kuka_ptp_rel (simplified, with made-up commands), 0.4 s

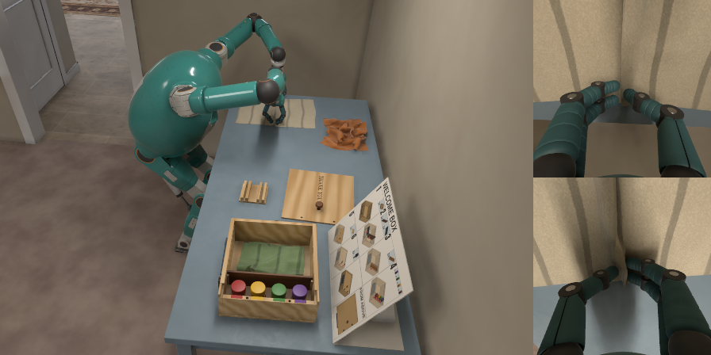R joints 135 37 -91 107 101 -75 94, 413 48 15, 3 0 -100, 100 6 3, 10, tips 0 -13 143, 12 14 145, -12 14 145. L joints 115 96 -82 134 -82 80 -113, 393 270 15, 1 0 -100, -100 -7 -1, 5, tips 0 10 142, 12 -11 144, -12 -12 144. Torso joints 327. Base. Camera 581 -1683 1090, -8 77 -63, 99 14 4

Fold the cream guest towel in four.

R: PTP_REL {A1 -0.02, A2 -0.02, A3 -0.01, A4 -0.07, A5 0.01, A6 -0.01, A7 -0.06}
R: GRIP(26.6)
R: SET_thumb({thumb_x 0.0, thumb_y -7.4, thumb_z 2.7})
R: SET_index({index_x 0.0, index_y 4.6, index_z 1.7})
R: SET_middle({middle_x 0.0, middle_y 3.6, middle_z 1.3})
L: PTP_REL {A1 -0.01, A2 -0.02, A3 -0.02, A4 -0.07, A5 0.00, A6 -0.01, A7 -0.05}
L: GRIP(27.7)
L: SET_thumb({thumb_x 0.0, thumb_y 8.6, thumb_z 2.2})
L: SET_index({index_x 0.0, index_y -6.2, index_z 1.9})
L: SET_middle({middle_x 0.0, middle_y -6.9, middle_z 2.2})
